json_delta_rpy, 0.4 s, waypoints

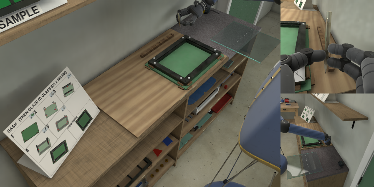R 801 -660 131, 41 85 -32, 91 -41 8, 2, tips 0 -14 158, 15 10 160, -15 10 160. Base. Camera 164 823 1124, 37 -58 -73, -84 -54 0

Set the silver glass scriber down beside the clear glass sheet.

{"arm": {"position": {"x": -63.1, "y": -52.6, "z": 11.6}, "rotation": {"roll": -24.2, "pitch": 9.0, "yaw": 1.0}, "grip": 0.00, "thumb": {"thumb_x": 0.0, "thumb_y": 5.7, "thumb_z": -3.1}, "index": {"index_x": 0.0, "index_y": -4.2, "index_z": -2.7}, "middle": {"middle_x": 0.0, "middle_y": -4.4, "middle_z": -2.6}}}
